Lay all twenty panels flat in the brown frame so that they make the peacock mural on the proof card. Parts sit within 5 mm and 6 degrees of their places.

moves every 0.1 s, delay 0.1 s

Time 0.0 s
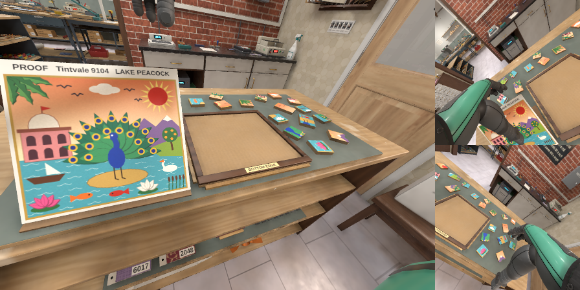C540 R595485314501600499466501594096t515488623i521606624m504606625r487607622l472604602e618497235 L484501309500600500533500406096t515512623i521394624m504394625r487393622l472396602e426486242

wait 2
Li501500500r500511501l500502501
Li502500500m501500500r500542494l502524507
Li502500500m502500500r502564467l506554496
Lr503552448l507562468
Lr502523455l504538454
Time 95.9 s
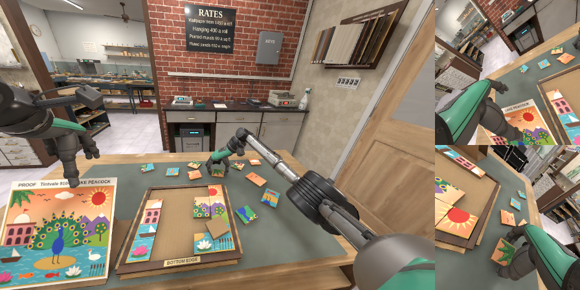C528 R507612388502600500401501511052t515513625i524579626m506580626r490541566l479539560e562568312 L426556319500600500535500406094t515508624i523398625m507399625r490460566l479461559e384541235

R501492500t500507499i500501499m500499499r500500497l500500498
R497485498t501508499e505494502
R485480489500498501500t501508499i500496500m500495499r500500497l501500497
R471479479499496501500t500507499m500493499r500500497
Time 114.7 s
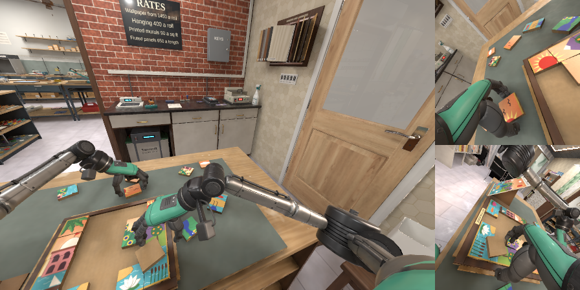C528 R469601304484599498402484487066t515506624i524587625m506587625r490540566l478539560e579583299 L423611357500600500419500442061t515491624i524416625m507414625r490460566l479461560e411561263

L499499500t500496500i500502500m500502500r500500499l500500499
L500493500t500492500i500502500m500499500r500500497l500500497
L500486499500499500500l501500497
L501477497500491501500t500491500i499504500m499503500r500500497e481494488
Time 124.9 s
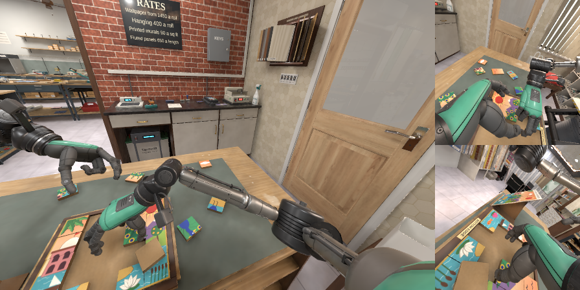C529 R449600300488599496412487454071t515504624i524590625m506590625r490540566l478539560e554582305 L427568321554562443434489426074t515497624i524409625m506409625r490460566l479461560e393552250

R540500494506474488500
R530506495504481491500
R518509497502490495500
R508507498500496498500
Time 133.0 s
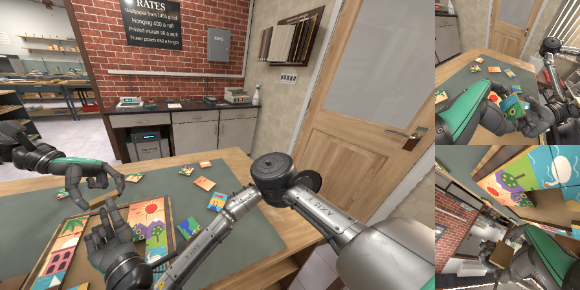C528 R441582309448445565449581528073t515503624i524590626m507591625r490540566l479539560e539557314 L434575314556563446436492424051t515486624i524420625m506420625r490458557l478458551e388558240

R534493507462509496500 L499497501502504499500
R535490516457510496500e545488506 L498495502505509498500
R534494527456510496500e551484503 L502498498510518497500
R534499537457509496500 L508503491514527496500
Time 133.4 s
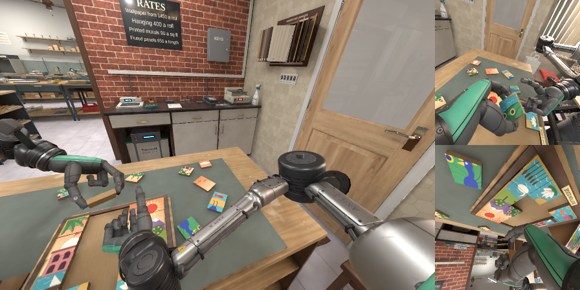C528 R454581314455487588454588489073t515503624i524591626m507591625r490540566l479539560e552555315 L433574315552565445429498430051t515486624i524420625m506420625r490458557l478458551e389557242

R534504544459509497500 L512508484517534496500
R533507548460509497500 L515510481519537496500e512503515
R532509551461509497500 L515510480520538495500e510503512
R531510552462509497500 L515510480520538494500e509504510
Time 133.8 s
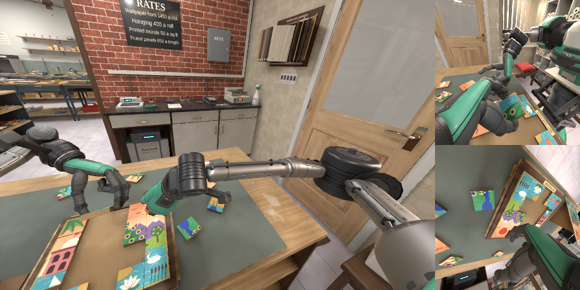C528 R470586336469549582454568442073t515503624i524591626m507591625r490540566l479539560e576549312 L438579307525580445403517482051t515486624i524420625m506420625r490458557l478458551e395559250

R531512552462509497500 L515512482520538494500e508499509
R530512550463508497500 L515514486520537495500t502492499r500499500e505489509
R528513546466507497500 L514515490518534496500e504485509
R525514542469507497500 L513516494516531496500e505485509
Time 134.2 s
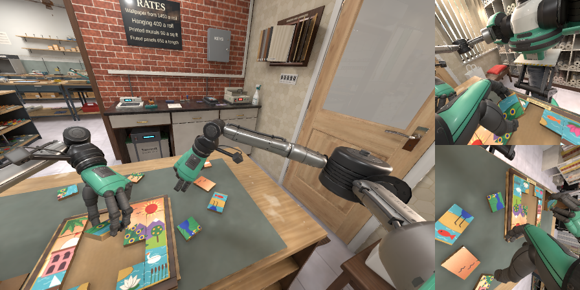C528 R483593355480585548448532421073t515503624i524591626m507591625r490540566l479539560e574551313 L443585301505592462410521539051t516486624i524420625m506420625r490457557l478458551e398556254

R522516537473507497500 L512516497515529496500e505486508
R518521529478506498500 L512516497514527496500e505486507
R515526524482505498500 L512517498514527496500e504485506
R510524516487503498500 L511520498515528496500e503488504
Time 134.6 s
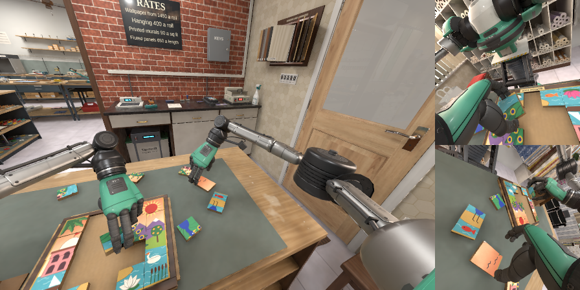C528 R491602367485597517442505418073t515503624i524591626m507591625r490540566l479539560e558553315 L448593301498598482436513575051t516486624i524420625m506420625r490457557l478458551e400550257

R505522507493502498500 L510527498515528496500t499492500e503499503
R502514502 L508526498512522496500
R501506500 L505521498507513498500
L502513499503505499500
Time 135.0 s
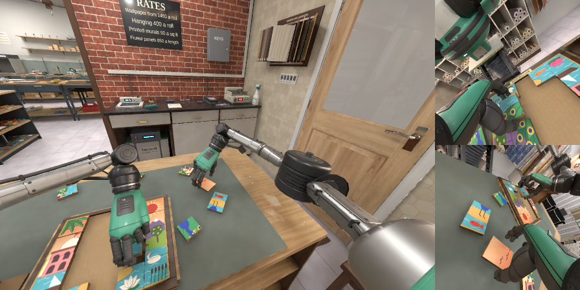C528 R493608369486599510441500419073t515503624i524591626m507591625r490540566l479539560e552555315 L452604301500600499463501593052t515487625i524420625m506420625r490457557l478458551e401551258

L500505500
R500500500500500500500 L499501500
hold
hold
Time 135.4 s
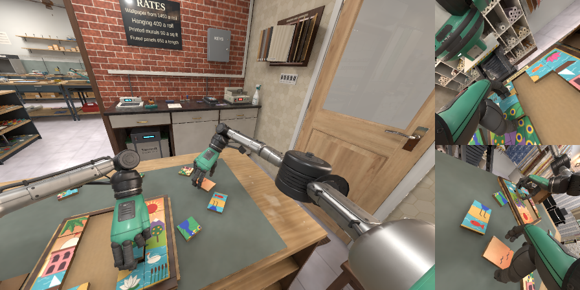C528 R493608369486599510441500419073t515503624i524591626m507591625r490540566l479539560e552555315 L452605301500600500464500593052t515487625i524420625m506420625r490457557l478458551e401552257

R500499500
L500500499500500499500
L500501499
L500502499500500499500
L500503499
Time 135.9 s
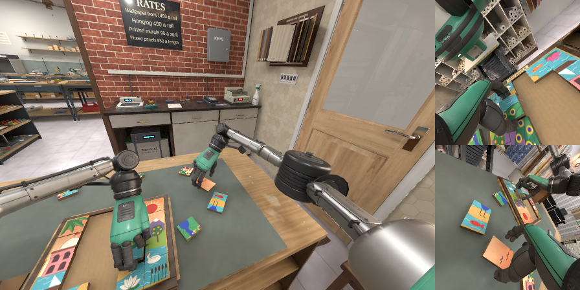C528 R493608369486599510441500419073t515503624i524591626m507591625r490540566l479539560e552555315 L452606301501600500464501593052t515487625i524420625m506420625r490457557l478458551e400552257

L500504500
L501503500
L501502500
L501502500
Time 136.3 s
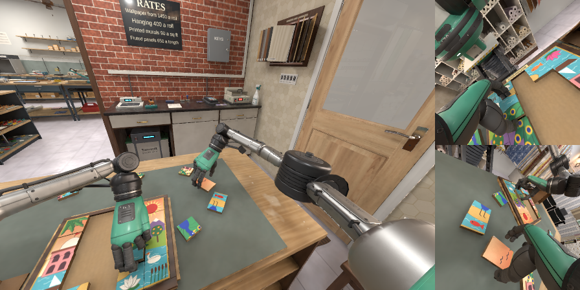C528 R493608369486598511441501419073t515503624i524591626m507591625r490540566l479539560e552555315 L452607301502600500464501593052t515487625i524420625m506420625r490457557l478458551e400553257

hold
hold
L501503501
L502503501499501499500
L502504501
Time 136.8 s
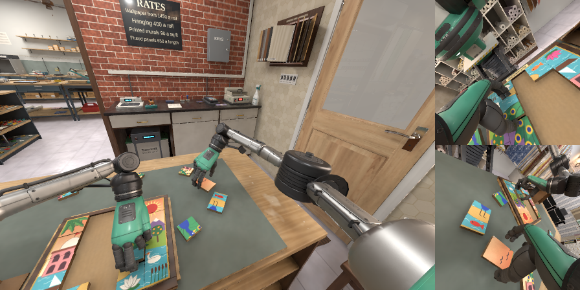C528 R493608369486598511441501419073t515503624i524591626m507591625r490540566l479539560e552555316 L452607301502600500464500593051t517486625i524420626m506420625r490457557l478458551e401553258

hold
hold
L501504501498502499500
L501505501498504499500t497492499
hold
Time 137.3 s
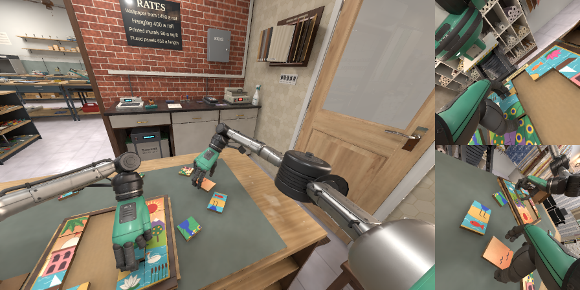C528 R493608369486598511441501419073t515503624i524591626m507591625r490540566l479539560e552555316 L452607301502600500465501594051t518486625i524420626m506420625r490457557l478458551e401553258

Lt494492499
hold
hold
Lt498496500i500503500m500502500
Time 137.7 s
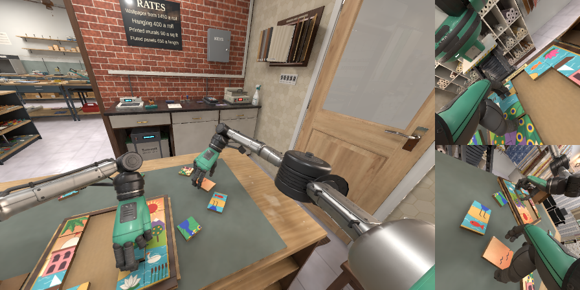C528 R493608369486598511441501419073t515503624i524591626m507591625r490540566l479539560e552555316 L452607301502600500467501594051t517486624i524420626m506420625r490457557l478458551e402553259

Lt502500500i500499500m500501500
Lt502501500m500499500
Lt502502500i500498500m500498500
Lt501503500i500498500m500498500
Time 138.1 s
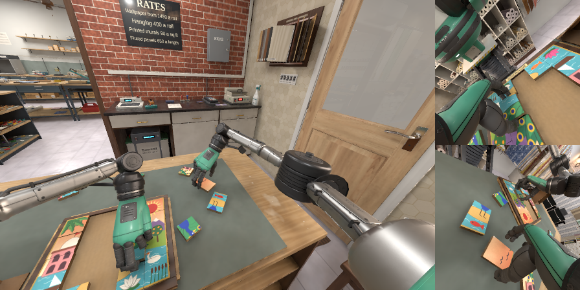C528 R493608369486598511441501419073t515503624i524591626m507591625r490540566l479539560e552555316 L452607301502600500468501595053t517487624i524418626m506419626r490457557l478458551e402553259

Lt501504500i500497500m500497500
Lt500507501i500495500m500495500r500501502l501502502
Lt499508501i500495500m500494500r500502506l500501503
Lt498509501i500498500r500501504l500502506
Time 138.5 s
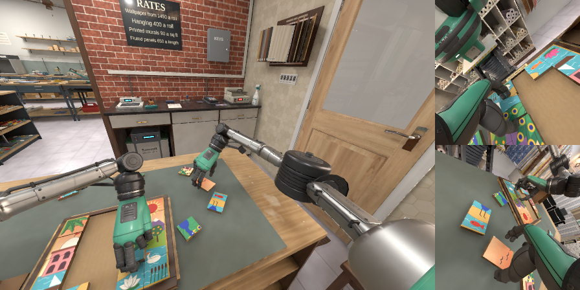C528 R493608369486598511441501419073t515503624i524591626m507591625r490540566l479539560e552555316 L453607301502600500468501595058t517487624i524414626m506415625r490458558l478459552e402553259

Lt498510500i500501500m500499500l500501505
Lt497510500m500501500r500500502l500500503
Lt498509500m500502500l501500502
Lt498507500r500500502
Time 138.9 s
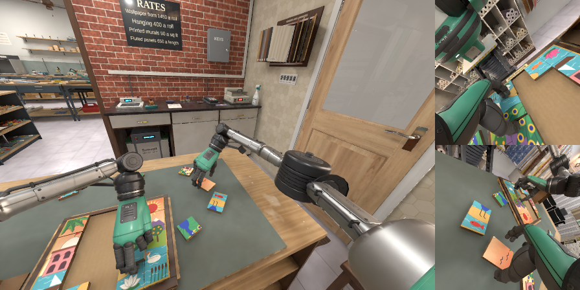C528 R493608369486598511441501419073t515503624i524591626m507591625r490540566l479539560e552555316 L453607301502600500468501595064t516492624i524413626m506412625r490458562l478460557e402553259

Lr500500502
Lr500500502l500500501
Lt499501500
Lt500499500r500501501
Lt500497500r500501501
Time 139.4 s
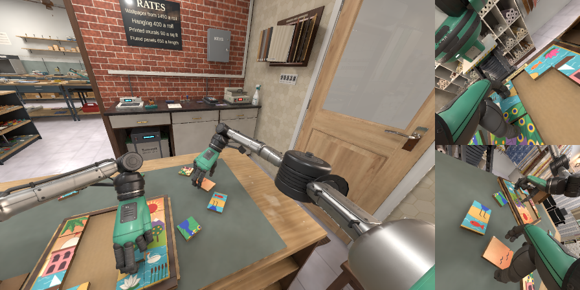C528 R493608369486598511441501419073t515503624i524591626m507591625r490540566l479539560e552555316 L452607301502600500468501595070t514499624i524414626m506413625r490460565l478460559e402553259

Lt500496500i499500500
Lt501495500
Lt501494500
L500502500i500501500m500502500
L500498499t502490501i500504500m500504500r500500497l500500498
L501492499t501496501i500499500m500499500r500500501l500501500
L503487498498500499500t501498500r500500501
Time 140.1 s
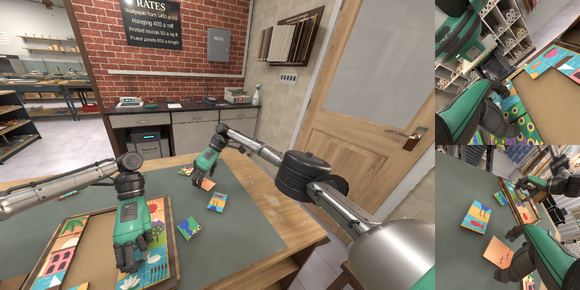C528 R493608369486599510441500419073t515503624i524591626m507591625r490540566l479539560e552555315 L453606301502600499468502595062t515492624i523416626m506416625r490460564l478460558e402553258

L512486495494499498500t500502500e505491506
L524488489489498497500e511489511
L528492488488498497500t500501500e513495511
L523496490490498498500
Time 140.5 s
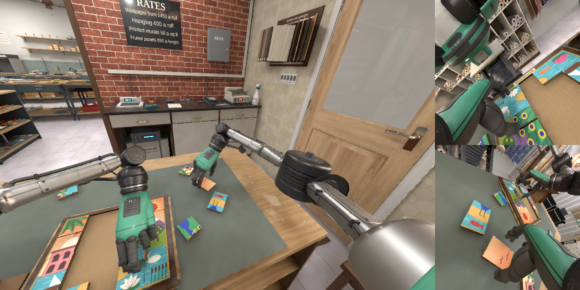C528 R493608369486599511441501419073t515503624i524591626m507591625r490540566l479539560e552555315 L459601297505599488466513593065t515493625i523413626m506413625r490460566l478461559e406550262

L514499493494499499500
hold
hold
hold
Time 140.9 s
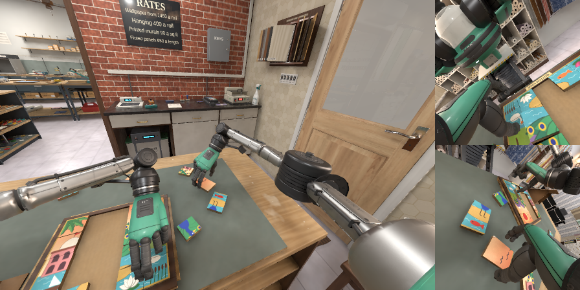C528 R493608369486599511441500419073t515503624i524591626m507591625r490540566l479539560e552555315 L464600295507598481465520592065t515493624i523413626m506413625r490460566l478461559e407551263

hold
L501506499500500499500
L501511499
L500511500
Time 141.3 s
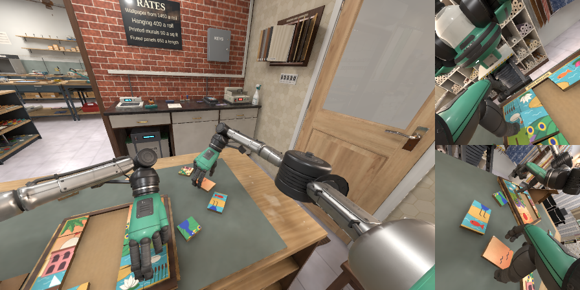C528 R493608369486599511441500419073t515503624i524591626m507591625r490540566l479539560e552555315 L465602295508598481466520592066t515493624i523413626m506413625r490460566l478461559e407552263

L499506500
L497503498
L494501497
L495500497
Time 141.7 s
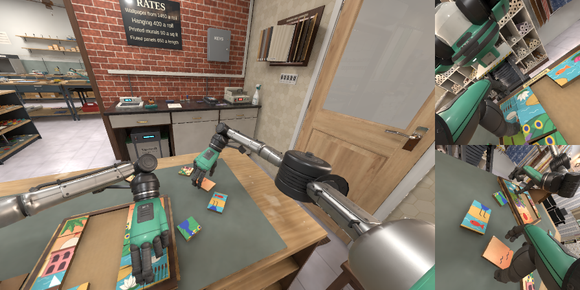C528 R493608369486599510441500419073t515503624i524591626m507591625r490540566l479539560e552555315 L464605294508598481466520592066t515493624i523413626m506413625r490460566l478461559e406553262

hold
hold
hold
L501494501
L501489501500499500500
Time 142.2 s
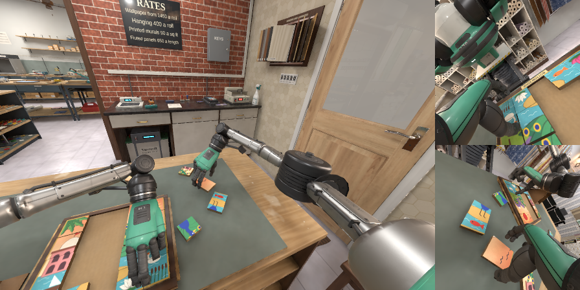C528 R493608369486599510441500419073t515503624i524591626m507591625r490540566l479539560e552555315 L463605294508598481466520592066t515493624i523413626m506413625r490460566l478461559e406553262

L499491501500494500500
L497497501500487500500e489497492
L493500502500475500500
L489500504500464500500
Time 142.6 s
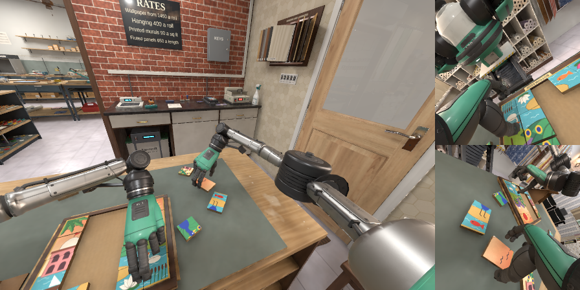C529 R493608369486599510441500419073t515503624i524591626m507591625r490540566l479539560e552555315 L462602295510598483454520586066t515493624i523413626m506413625r490460566l478461559e401552258

L486500504500455500500e464500460
L485500504500450500500e462498451
L485500505500449500500e465497446
L486501505500449500500e470496445
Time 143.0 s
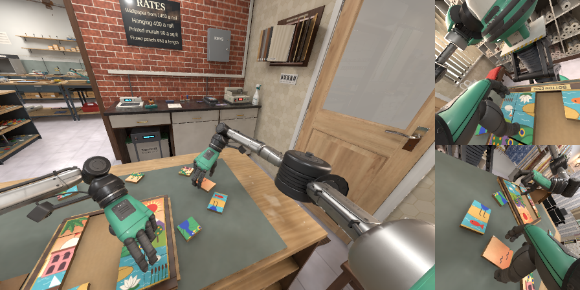C528 R493608369486599510441500419073t515503624i524591626m507591625r490540566l479539560e552555315 L457602297518598492410520539066t515493624i523413626m506413625r490460566l478461559e386552239

L487500505500452500500e477494448
L489501504501458500500e483495453
L492502502501470499500e490495467
L496503501501482499500
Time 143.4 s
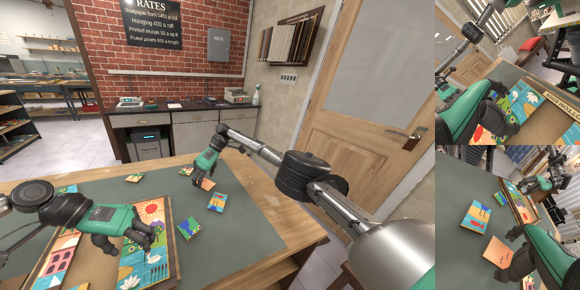C528 R493608369486599511441500419073t515503624i524591626m507591625r490540566l479539560e552555315 L452603300519598505405520476066t515493624i523413626m506413625r490460566l478461559e379549221

L498502501500492500500
hold
L500500500500500500500
hold
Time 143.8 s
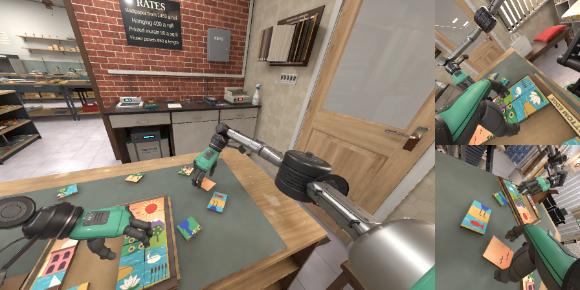C529 R493608369486599510441500419073t515503624i524591626m507591625r490540566l479539560e552555315 L451603300519598507408520466066t515493624i523413626m506413625r490460566l478461559e378549219

L500501500
L500506500501500500500
L501511500
L501511499
L501507500
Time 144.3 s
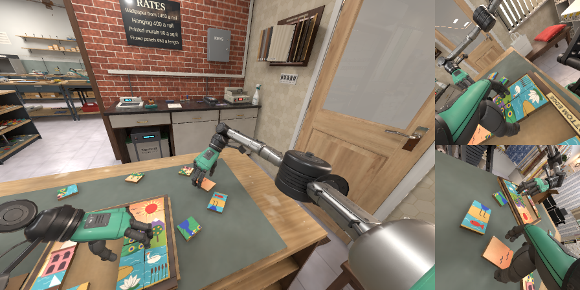C528 R493608369486599511441500419073t515503624i524591626m507591625r490540566l479539560e552555315 L451606300519598508408521466066t515493624i523413626m506413625r490460566l478461559e379550219

L504503501
L507500502
L505500502
L502500501
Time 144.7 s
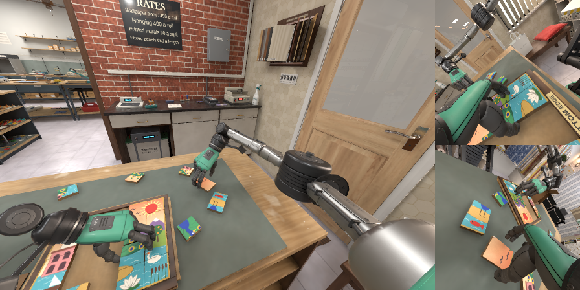C528 R493608369486599511441501419073t515503624i524591626m507591625r490540566l479539560e552555315 L453607301519598508408521466066t515494624i523413626m506413625r490460566l478461559e379551221

hold
hold
R500505500t500504500i500496500m500496500
R501511500501499500500i500499500m500498500r500500499l500500499
R501512500t500501500r500499500l501500500
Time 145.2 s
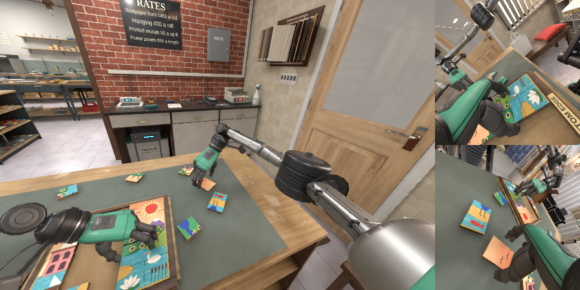C528 R493609369486599511441501419069t515505625i524589626m507589625r490540566l479539560e551556315 L453608301519598508408521466067t515494624i523413626m506413625r490460566l478461559e379551221

R501508500t500501500i499500500m500499500r500499500
Rt500505500i500497500m500497500r500500499l500501499
R500501500t500499500i500501500m499500500r500501500l500501500
Rt500504500i500498500m500498500r500501500
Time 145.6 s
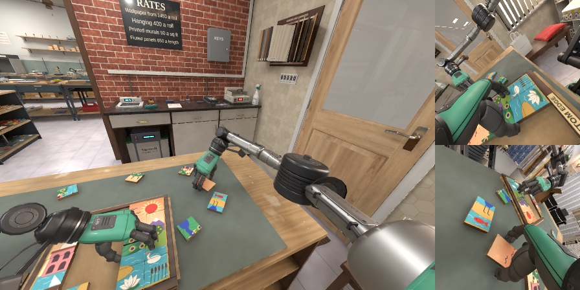C528 R493612369486598511442501419066t515507625i524589626m507587625r490540566l479539559e551557315 L453607301519598508408521466067t515494624i523413626m506413625r490460566l478461559e379551221

Rt500499500m499500500r500500501l500500501
R500499500m500499500 Lt500498500
R500492500i500497500m500501500
R499484500t500499500
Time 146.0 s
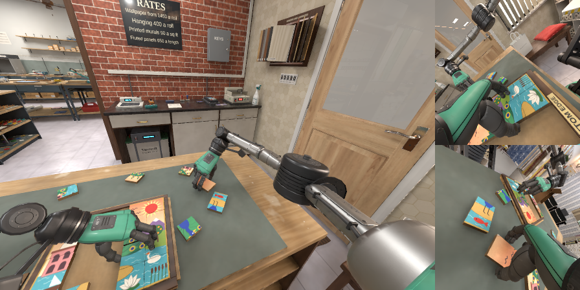C528 R493612369486598511442501419064t515508625i524587626m506586625r490540566l479539560e551557315 L453608301519598508408521466066t515494624i523413626m506413625r490460566l478461559e379551221

R497482500i500499500 Lt499498500
R494483500i500501500
R489479500
R486474500
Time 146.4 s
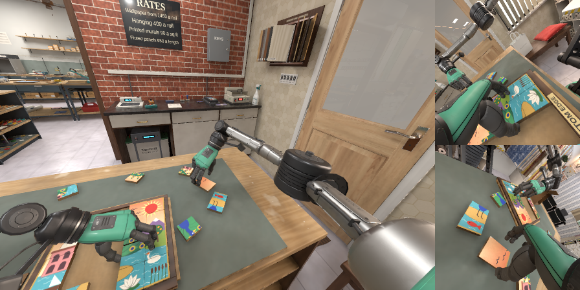C528 R491605369486598511442501419064t515507625i524586626m506587625r490540566l478539560e551554316 L453608301519598508408521466066t515494624i523413626m506413625r490460566l478461559e379551221

R487477500
R491484499
R496492500
hold
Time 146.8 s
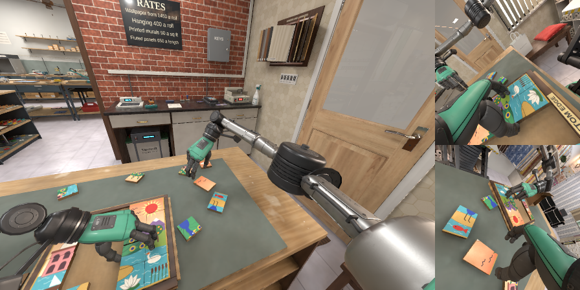C528 R486596369486598511442501419065t515507625i524587626m506587625r490540566l478539560e547550316 L453608301519598508408521466066t515494624i523413626m506413625r490460566l478461559e379551221

Lt500498500
hold
R501501500t500496500i500503500m500503500 L500499500t500501500i500497500m500497500
R503505500i500504500m500504500 L500494500t500502500
R506511500t500496500m500503500 L499489500t500503500m500497500
R511519501 L496488503501497500500
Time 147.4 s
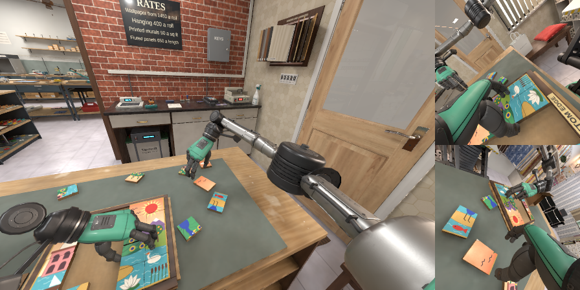C528 R487597369486598511442501419070t515505625i524589626m506590625r490540566l478539560e547550316 L453607301519598508408521466069t515495624i523411626m506411625r490460566l478461559e379551221

R514526501499501500500 L491490509501493501500
R513523501 L482493521500485502500
R509516501 L472495532500477503500e500489502
R504507500 L464497541500471504500
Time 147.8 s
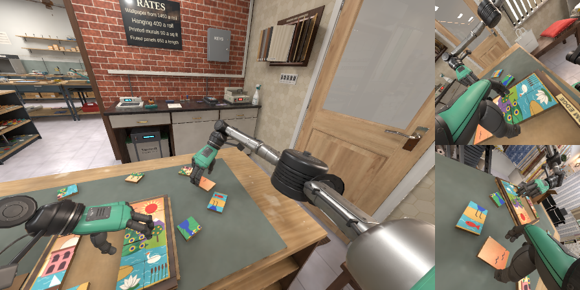C528 R492606370486599511441501419072t515503625i524591626m506591625r490540566l478539560e550555315 L449603305517598510412520456072t515497624i523410626m506409625r490460566l478461559e378549220

L460498545500468505500
L458500546500466506500
L456500546499466506500
L453500543499465505500e507489522
